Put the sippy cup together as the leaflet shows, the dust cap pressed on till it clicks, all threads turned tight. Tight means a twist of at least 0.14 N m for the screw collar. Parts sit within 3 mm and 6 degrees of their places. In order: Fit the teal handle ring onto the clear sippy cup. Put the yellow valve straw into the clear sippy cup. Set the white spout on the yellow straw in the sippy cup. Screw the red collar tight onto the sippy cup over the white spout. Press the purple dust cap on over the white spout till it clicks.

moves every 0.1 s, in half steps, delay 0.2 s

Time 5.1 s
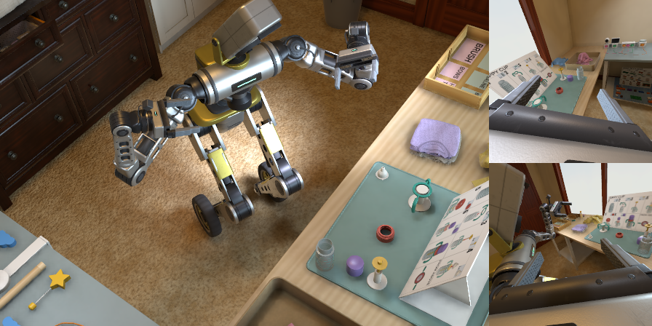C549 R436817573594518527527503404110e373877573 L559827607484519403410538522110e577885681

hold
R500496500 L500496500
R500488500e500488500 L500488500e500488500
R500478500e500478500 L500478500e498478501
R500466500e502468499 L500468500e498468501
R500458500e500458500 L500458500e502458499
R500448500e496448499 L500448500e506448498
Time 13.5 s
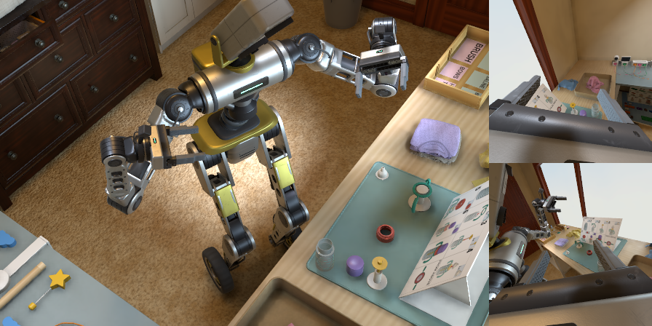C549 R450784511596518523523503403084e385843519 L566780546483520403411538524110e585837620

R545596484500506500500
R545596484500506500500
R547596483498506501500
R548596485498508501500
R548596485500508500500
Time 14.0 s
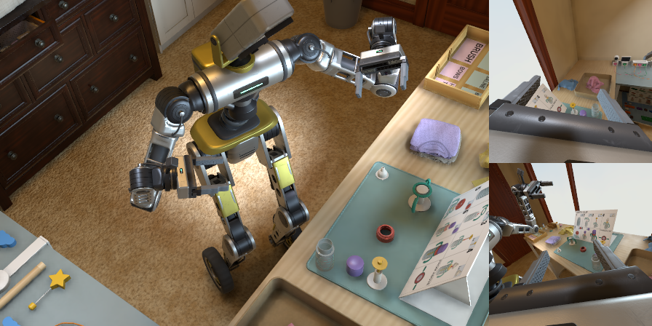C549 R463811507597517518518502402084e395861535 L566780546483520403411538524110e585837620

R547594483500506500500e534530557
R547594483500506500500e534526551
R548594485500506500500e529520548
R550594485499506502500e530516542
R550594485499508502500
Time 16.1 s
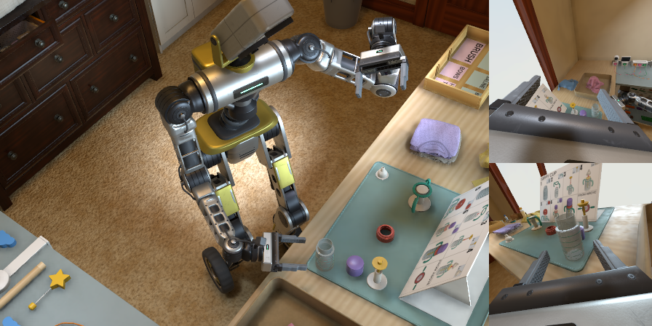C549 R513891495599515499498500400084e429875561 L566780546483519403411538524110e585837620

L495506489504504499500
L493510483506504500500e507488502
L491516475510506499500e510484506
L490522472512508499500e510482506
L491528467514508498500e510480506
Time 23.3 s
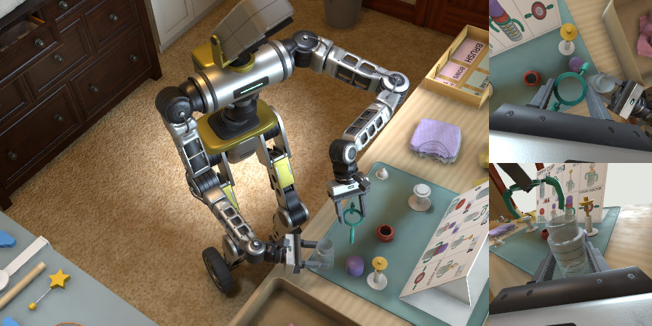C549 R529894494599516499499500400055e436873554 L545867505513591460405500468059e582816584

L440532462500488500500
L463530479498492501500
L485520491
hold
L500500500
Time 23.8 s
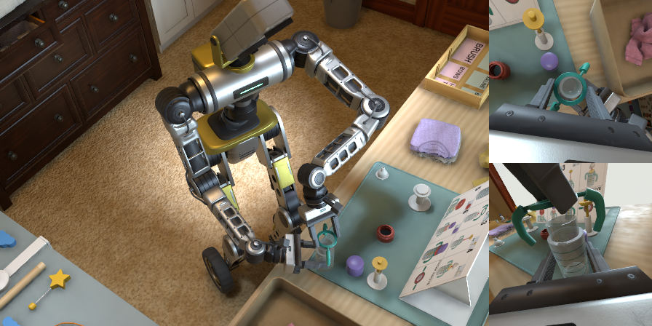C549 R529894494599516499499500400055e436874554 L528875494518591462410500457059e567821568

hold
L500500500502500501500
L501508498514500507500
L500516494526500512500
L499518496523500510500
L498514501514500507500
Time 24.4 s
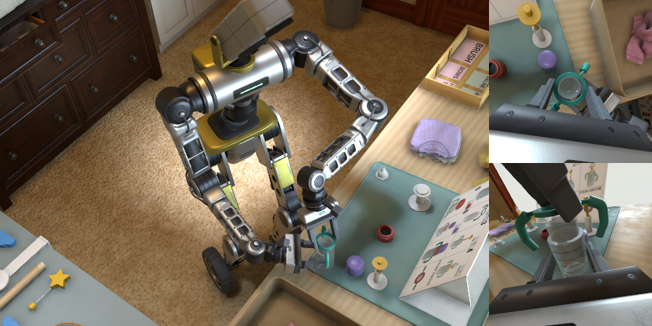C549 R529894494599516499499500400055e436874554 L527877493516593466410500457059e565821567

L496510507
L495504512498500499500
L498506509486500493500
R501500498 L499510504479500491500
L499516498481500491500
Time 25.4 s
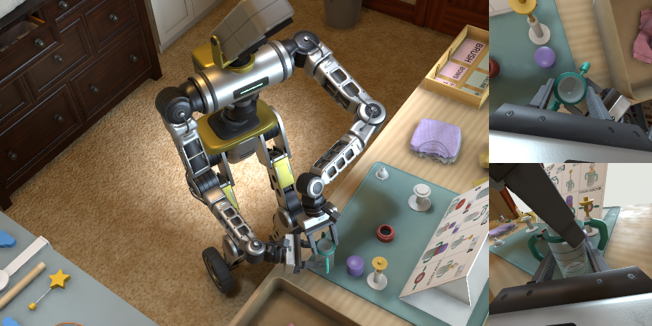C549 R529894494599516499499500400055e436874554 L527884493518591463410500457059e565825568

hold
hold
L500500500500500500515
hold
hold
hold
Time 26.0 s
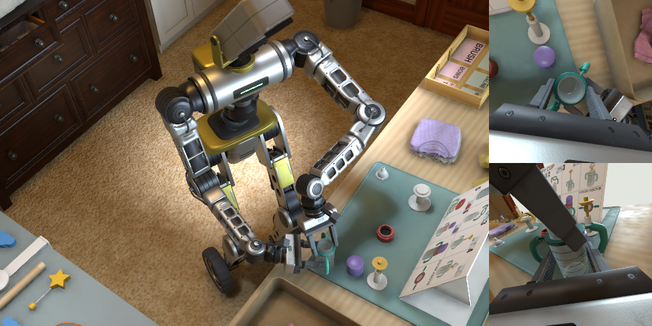C549 R529894494599516499499499400055e436873554 L527885493518591462410500457059e565825568

L500488500
L500468500
L503450497
L511440495
L533446491498500499500
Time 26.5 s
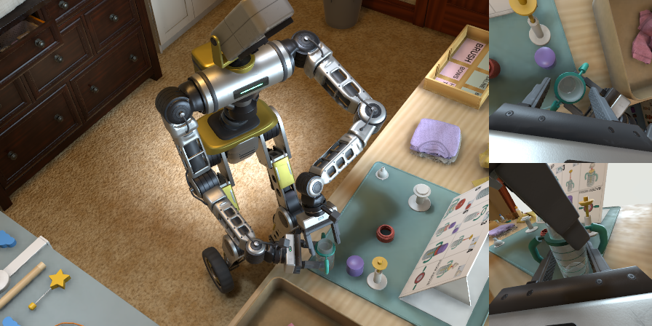C549 R530894494599516499499500400055e436873554 L527882494518591462410500457074e565824567

L562458484496500499500
L581472477496500499500
L588480473496500499500
L590490472495500497500
L590496472
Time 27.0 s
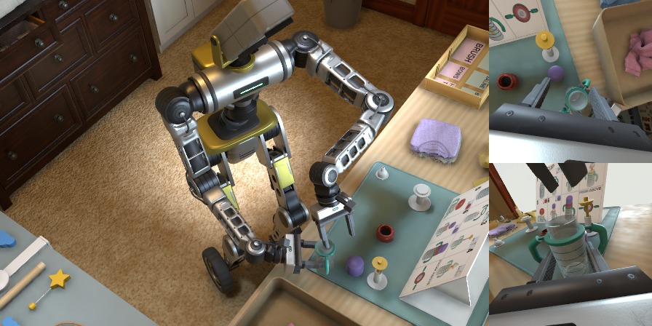C549 R530894494599516499499500400055e436873554 L539869490519590460410500457074e571818570

L576502476498500499500
L557508481495500497500
L534510489
L514506496
hold
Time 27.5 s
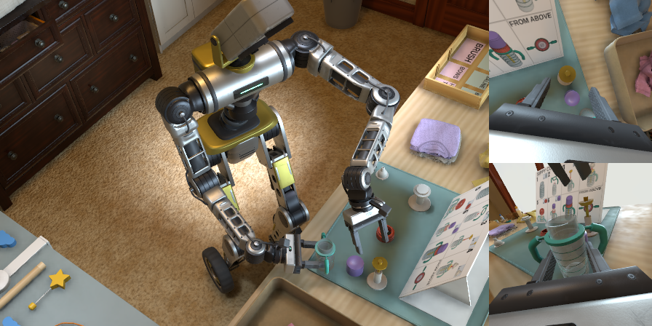C549 R530894494599516499499500400055e436873554 L560869483520588457410500457074e575816574

hold
L500500500
L503506495500500500460
L505518488500500500460
L506530484500500500466
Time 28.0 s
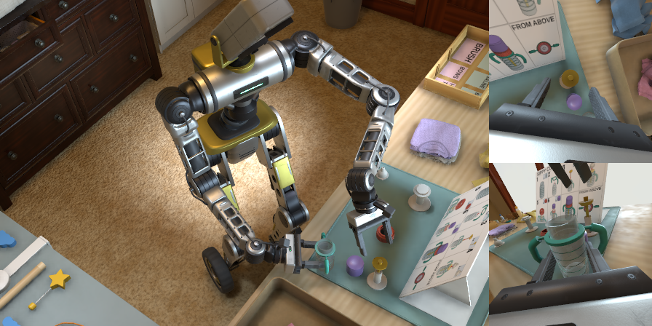C549 R530894494599516499499500400055e436873554 L562869482521588456410500457074e575817574

L508534481
L508534481
L506528484
L506520490
hold
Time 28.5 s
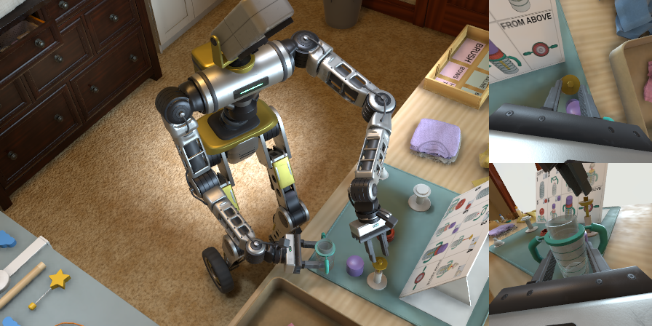C549 R530894494599516499499500400055e436873554 L564877478521588456410500457032e571820571

hold
hold
L500500500500500500477
hold
hold
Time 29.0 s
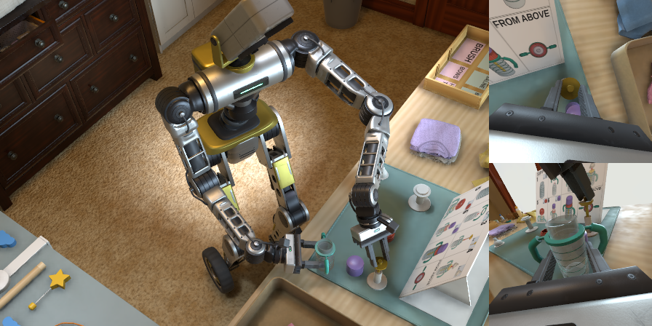C549 R530894494599516499499500400055e436873554 L564879477521587456410500457032e570821570

hold
L500486500
L500464500500500500497
L500440500500500500497
L500426500500500500504
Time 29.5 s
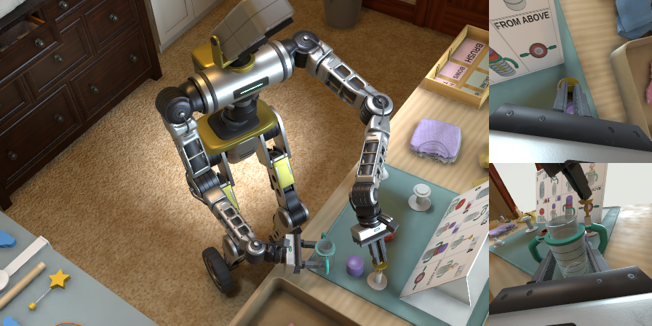C549 R530894494599516499499500400055e436873554 L564877477521587456410500457012e570821570

L491420504e510458497
L472422512500504500500e510458499
L449432520500508500500
L429448529500508500500
L417460536501508502500
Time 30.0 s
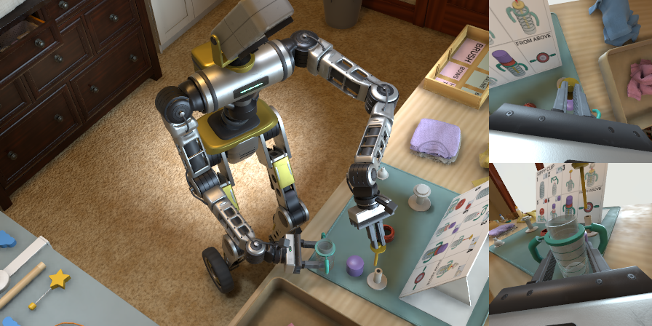C549 R530894494599516499499500400055e436873554 L560857479520587456409500459012e573811571

L411470540502508501500
L411480540502508499500
L411488538500508500500
L424498533500506500500
L448510522500504500500
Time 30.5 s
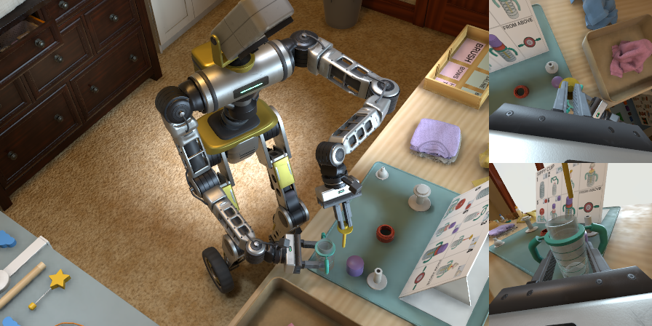C549 R530894494599516499499500400055e436873554 L537848489517587454406500466012e573807570

L472512512501504502500
L489506505
L496502501
hold
hold
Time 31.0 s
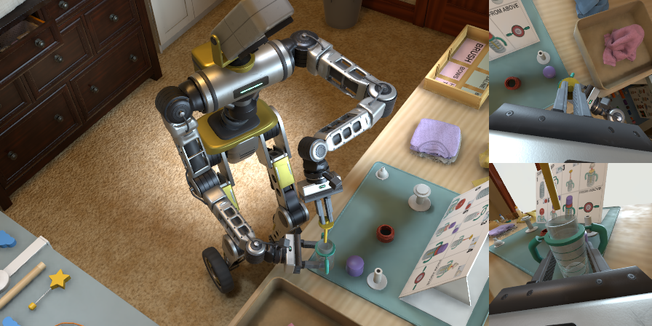C549 R530894494599516499499500400055e436873554 L527850493515588454405499469012e571808568

L500522500
L501544502
L500566500
L500576500
L500578500
L500568500
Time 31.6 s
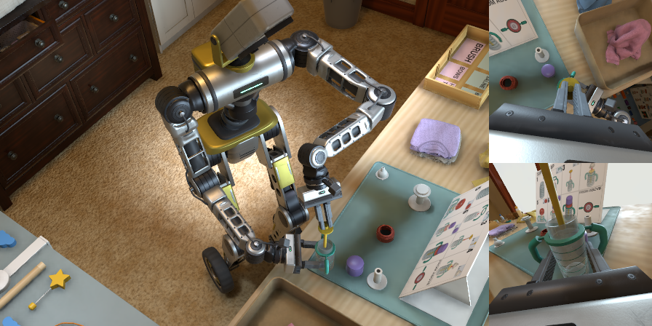C549 R530894494599516499499500400055e436873554 L527858493515588454405499469012e571812569

L500552500e494518500
L500536500
L500522500
L500520500500500500503
hold
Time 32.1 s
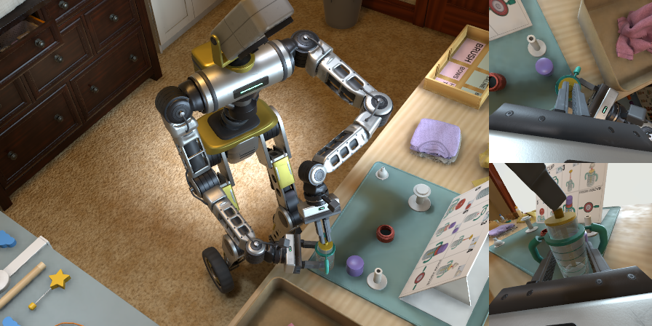C549 R530894494599516498498500400055e436873554 L527874493515588454405499469006e569820570

R499502498500500500500 L501502498500500500500
hold
hold
L500502500
hold
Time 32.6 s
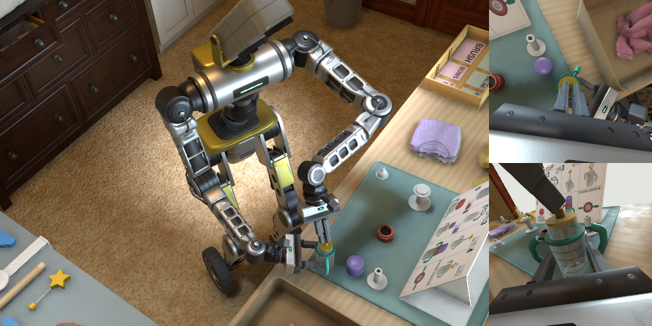C549 R530894494599516498498500400055e436873554 L527875493515587453405499469008e569820570

L502502499500500500540
L502502499500500500540
L502502499502500499540
hold
hold
L501484502
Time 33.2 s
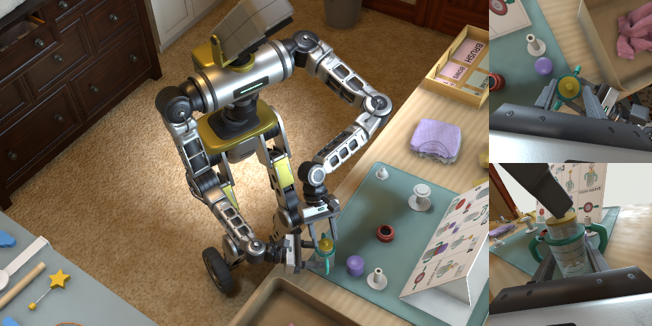C549 R530894494599516499499500400055e436873554 L527875493515587454405500469050e569820570

L504466507501498502500
L519468532501494502500
L535484561502492501500
L546496581504490501500
L550500588505488503500
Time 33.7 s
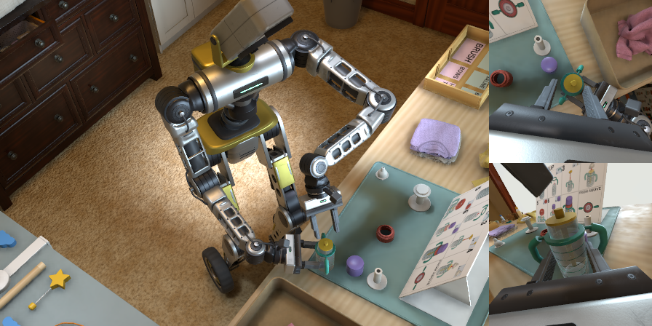C549 R530894494599516499499500400055e436873554 L529869498515588454406499467050e572818572

L553502591505488503500
L556506593504488501500e549488582
L554508593504488501500e544488588
L554508593505488503500
L554512595505486503500
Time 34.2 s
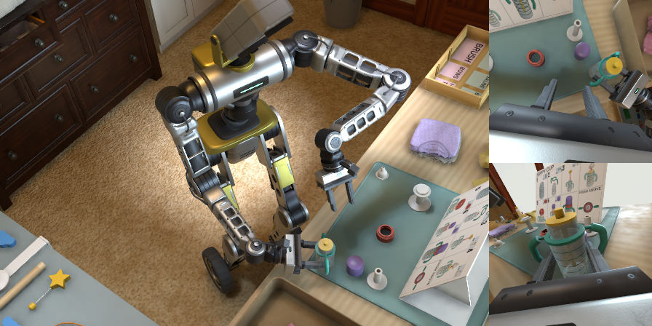C549 R530894494599516498498500400055e436873554 L544870523518589459410499457050e586817591

L556514593505486503500
L555516591505488503500
L555518591504488501500
L555520591506488500500
L555524589507488502500
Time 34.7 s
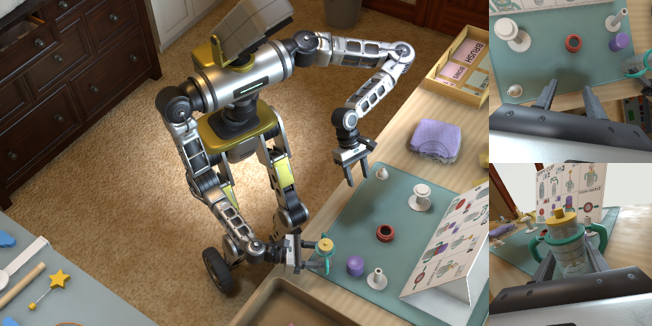C549 R530894494599516498498500400055e436873554 L559873548521591465416498446050e593814619

L554530587505488503500
L553534585504488501500
L552544579504488501500
L549556570505488503500
L537558548503490503500
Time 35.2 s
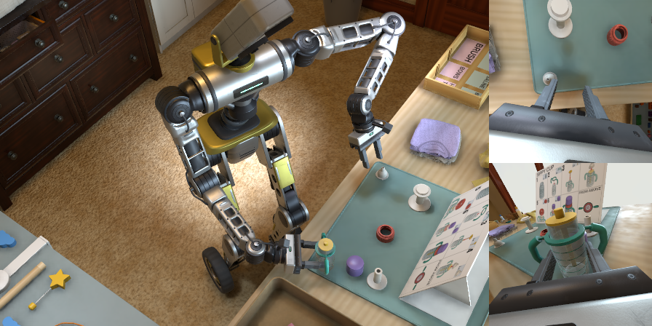C549 R530894494599516498498500400055e436873554 L574881572523593471423500437050e590807648

L523550523502492501500
L510532508
hold
R500502500 L500502500
hold
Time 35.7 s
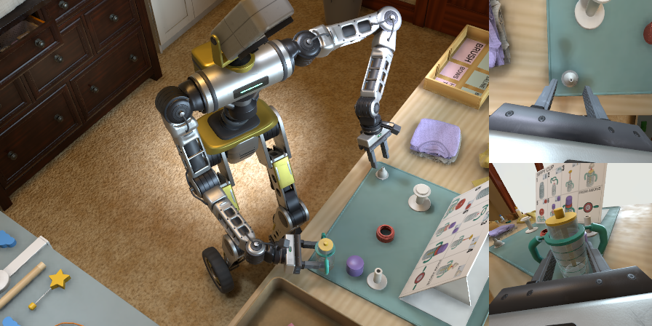C549 R530894494599516498498500400055e436873554 L581893581523594475427500431050e587805654

hold
L503512495
L508528490
L511538489
L511542489
L510540489
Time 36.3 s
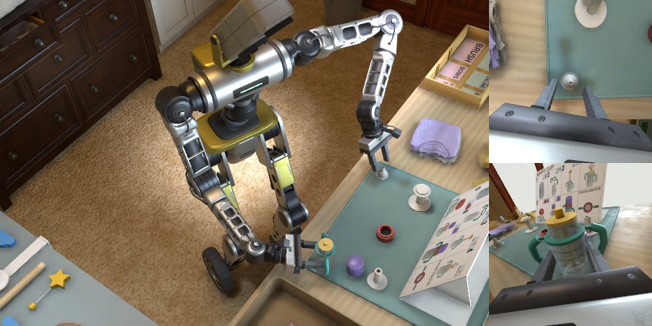C549 R530894494599516498498500400055e436873554 L582897580523594475427500432050e588807652

L508532490
L507518494
Le504496491
L500502500
hold
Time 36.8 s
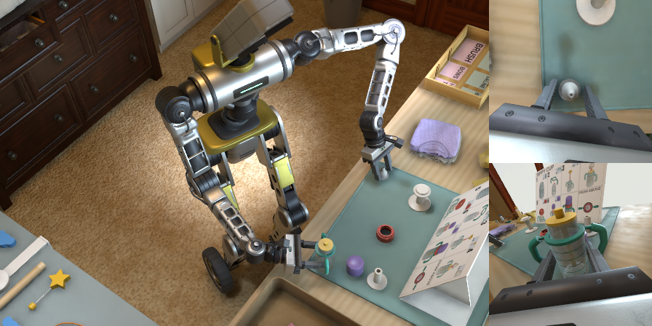C549 R530894494599516498498500400055e436873554 L584905578523594475427500431050e590811647

hold
L500500500500500500477
hold
hold
hold
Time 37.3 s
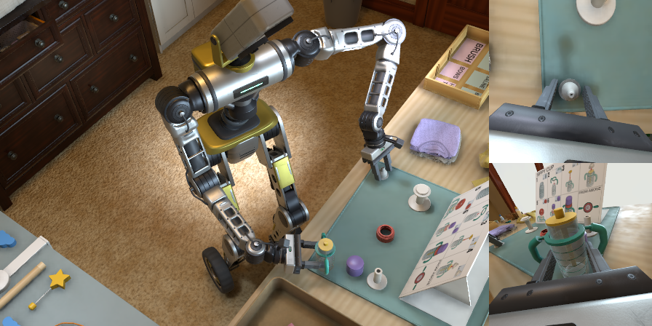C549 R529894494599516498498500400055e436873554 L584905578523594475427500432033e590811646

L502498499
L499480498500500500495
L496454493500502500500
L486434477500506500500
L472424458500510500500
L461428438500512500500
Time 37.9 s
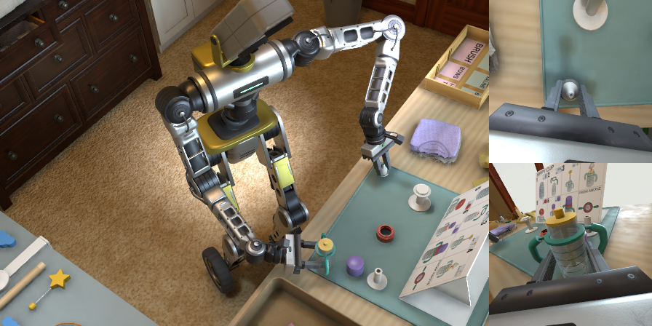C549 R529894494599516498498500400055e436873554 L583898577523594475426500432031e590809648

L453438425500512500500
L448450419500512500500
L445460415500512500500
L444466413500512500500
L444470413500512500500
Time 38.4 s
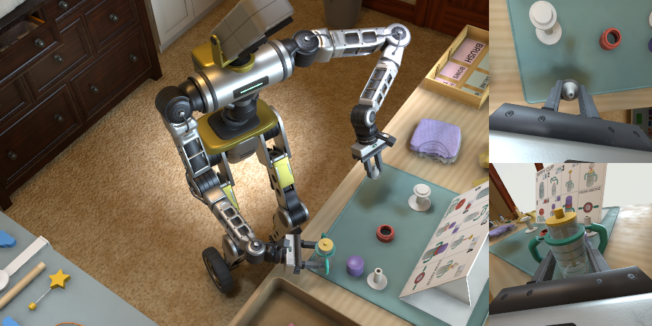C549 R529894494599516498498500400055e436873554 L571881558520594472419500441031e593810637

L444474411500512500500e497506393
L444478411500512500500
L444480411498512501500
L442482412498512501500
L441484410500512500500
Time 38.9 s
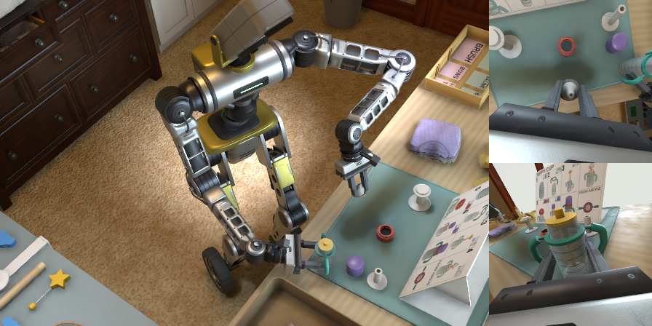C549 R529894494599516498498500400055e436873554 L556874534517594470413500451031e592814609

L441486410500512500500
L441488410498512501500
L443490410498512501500e447494417
L444496411500512500500e442494422
L445500415500512500500e438500429
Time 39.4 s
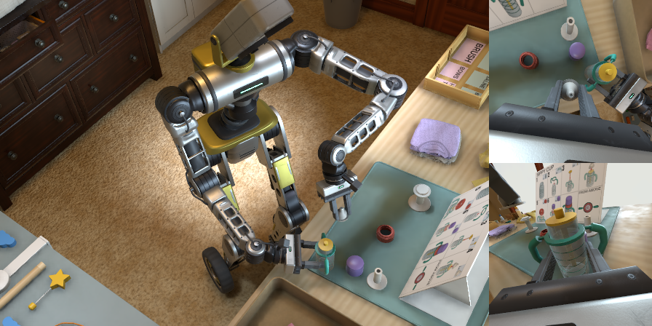C549 R530894494599516498498500400055e436873554 L539870510513594468408500461031e582815583

L455506433498510501500e449502449
L472514456498506501500
L488514478
hold
hold
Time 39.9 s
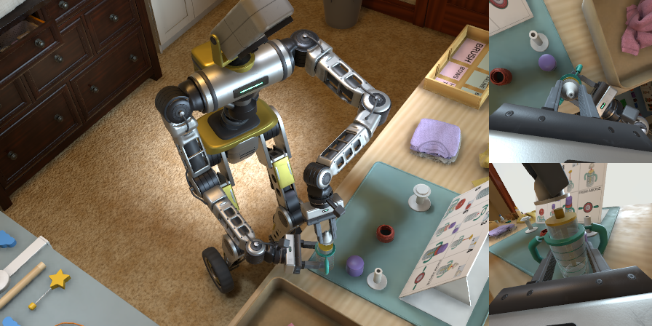C549 R529894494599516498498500400055e436873554 L528871492511594468405500468031e567815567

hold
hold
L500508500
L500514500
L500518500
L500518500
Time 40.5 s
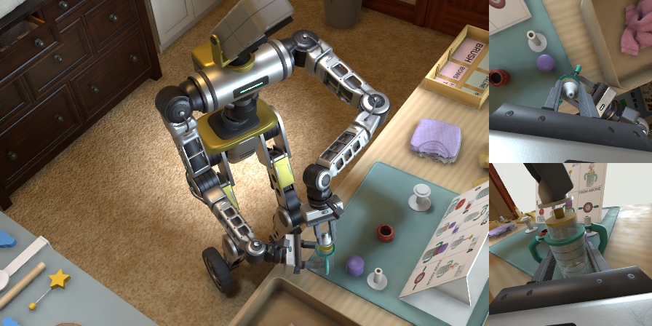C549 R529894494599516498498500400055e436873554 L528872492511594467405500468031e567816566

L500516500
L500510500
L500506500
hold
hold
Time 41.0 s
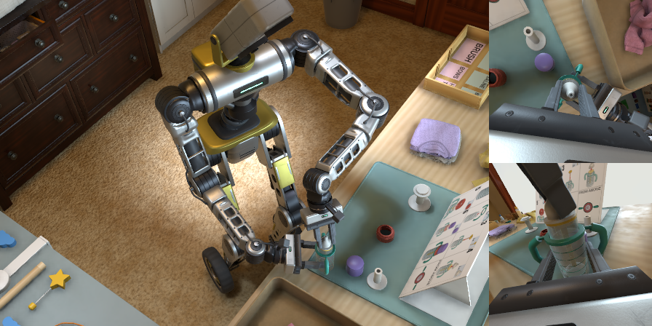C549 R529894494599516498498500400055e436873554 L528876492511594467405500468031e566818566

L500502500500500500540
L500502500500502500540
L500502500500500500524
hold
L500486500500500500500
L500462500
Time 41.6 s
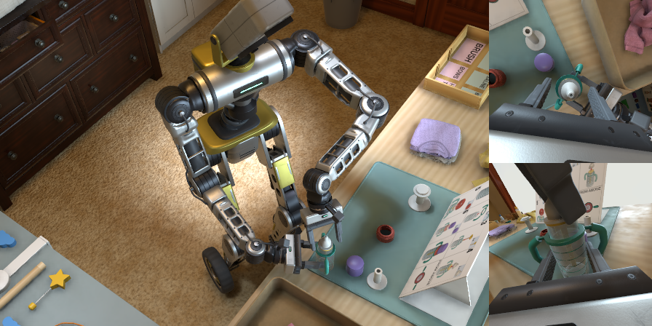C549 R529894494599516498498500400055e436873554 L527877492511594467405500469072e566818566

L507446502502500499500
L519444508504500501500
L541458520507500504500
L569482535512500505500
L588502545514500505500
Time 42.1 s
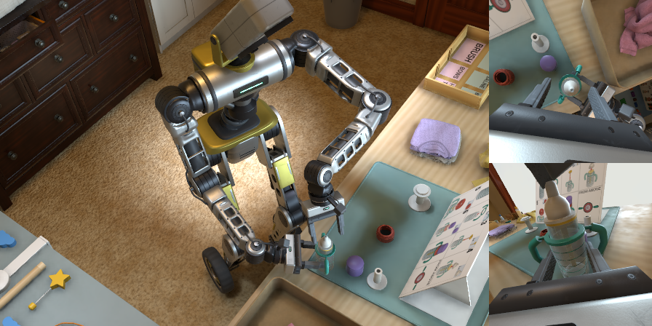C549 R529894494599516498498500400055e436873554 L529867493511594469405500469072e568813567

L593516548516500504500
L593526548516500506500
L591534546516500506500
L586544545516500504500
L582554543516500504500
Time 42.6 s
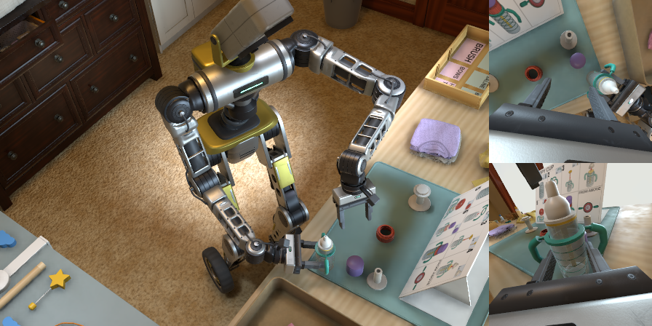C549 R529894494599516498498500400055e436873554 L552867504506598481405500469072e580812580

L574566538516500504500
L563578533516500504500
L543576524513500503500
L523564515509500504500
L508542506507500502500
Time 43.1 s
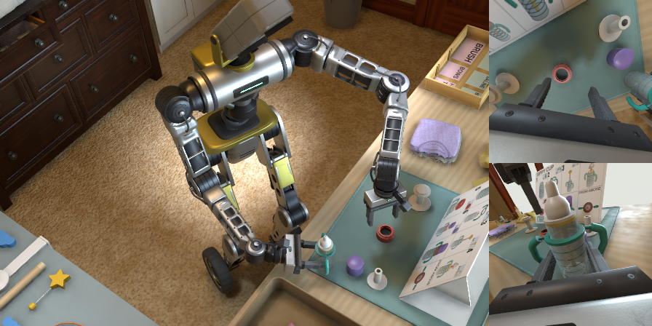C549 R529894494599516498498500400055e436873554 L573883515501600495405500469072e584817588

L502518501
L499504498
L500500500
hold
L500508500
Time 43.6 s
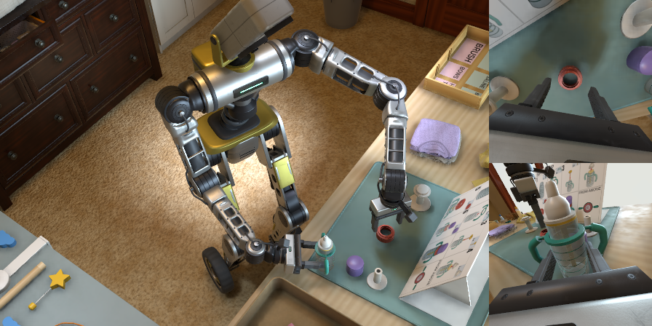C549 R529894494599516498498500400055e436873554 L576893517500600501405500469072e582821587

L502524499
L502538501
L501544502
L500542500
L500536500
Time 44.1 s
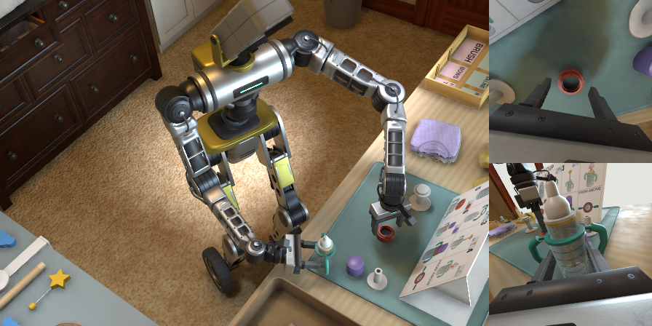C549 R529894494599516498498500400055e436873554 L576899518500600501405500469072e581823587

L500524500
hold
hold
hold
L502500499500500500477
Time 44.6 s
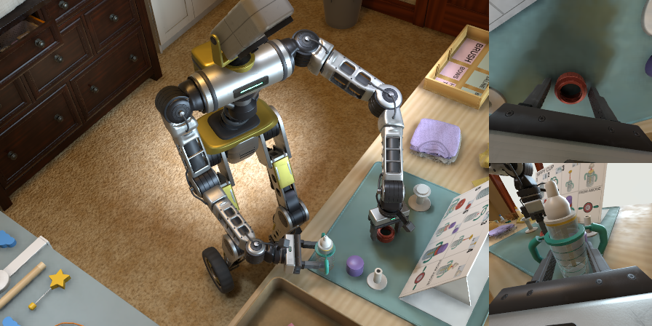C549 R529894494599516498498500400055e436873554 L576906518500600501405500469072e579827585

hold
hold
hold
L498486499
L498462499500504500494
L490436494500508500500
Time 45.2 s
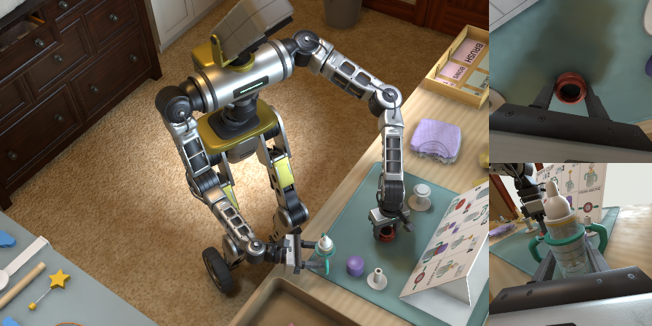C549 R529894494599516498498500400055e436873554 L576905518500600501405500469054e579827585

L476418488500512500500
L459412480500514500500
L445416473500516500500
L436426467500516500500
L431434465502516499500
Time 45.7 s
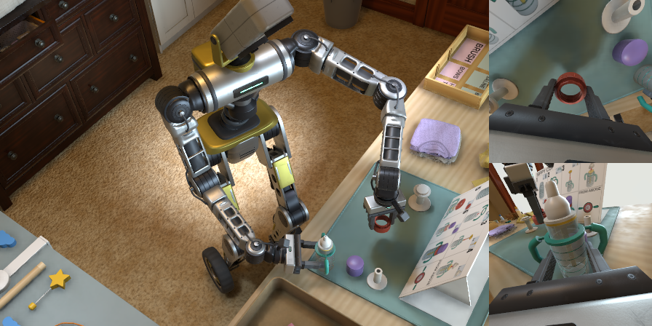C549 R529894494599516498498500400055e436873554 L570886514500600500402500478054e582819585

L424440462502516501500
L419446459501516502500
L417454458500516500500
L414460456500516500500
L414470456498516501500
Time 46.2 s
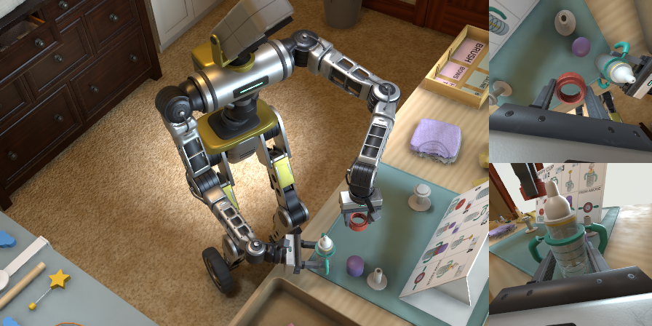C549 R529894494599516498498500400055e436873554 L549869504500600501400500494054e575812573

L415482458498516501500
L434504468500512500500
L462532481500508500500
L485550491
L495552497
